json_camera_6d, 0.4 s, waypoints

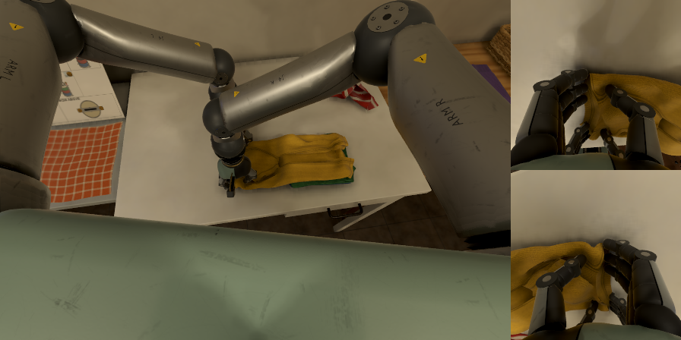R -54 32 712, 3 42 91, -100 3 2, 25, tips 0 -23 145, 23 19 147, 0 20 147, -23 20 147. L -66 -83 767, 5 47 88, 100 -6 -3, 24, tips 0 23 145, 23 -20 146, 0 -19 146, -23 -20 147. Base. Head 6 64. Camera 1496, 0 -43 -90
{"right": {"position": [-0.054, 0.032, 0.712], "rotation": [0.019, 0.907, -0.421, -0.999, 0.030, 0.018], "gripper": 0.025, "thumb": [0.000, -0.023, 0.145], "index": [0.023, 0.019, 0.147], "middle": [0.000, 0.020, 0.147], "ring": [-0.023, 0.020, 0.147]}, "left": {"position": [-0.066, -0.083, 0.767], "rotation": [-0.042, -0.883, 0.467, 0.998, -0.063, -0.029], "gripper": 0.024, "thumb": [0.000, 0.023, 0.145], "index": [0.023, -0.020, 0.146], "middle": [0.000, -0.019, 0.146], "ring": [-0.023, -0.020, 0.147]}, "base": [0.000, 0.000, 0.000], "head": [0.098, 1.122]}

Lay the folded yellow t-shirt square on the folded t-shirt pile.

{"right": {"position": [-0.048, 0.033, 0.714], "rotation": [0.020, 0.906, -0.422, -0.999, 0.031, 0.021], "gripper": 0.003, "thumb": [0.000, -0.008, 0.140], "index": [0.023, 0.012, 0.144], "middle": [0.000, 0.013, 0.145], "ring": [-0.023, 0.012, 0.145]}, "left": {"position": [-0.060, -0.081, 0.769], "rotation": [-0.040, -0.881, 0.471, 0.997, -0.063, -0.033], "gripper": 0.010, "thumb": [0.000, 0.012, 0.142], "index": [0.023, -0.014, 0.145], "middle": [0.000, -0.013, 0.145], "ring": [-0.023, -0.013, 0.145]}, "base": [0.000, 0.000, 0.001], "head": [0.098, 1.121]}
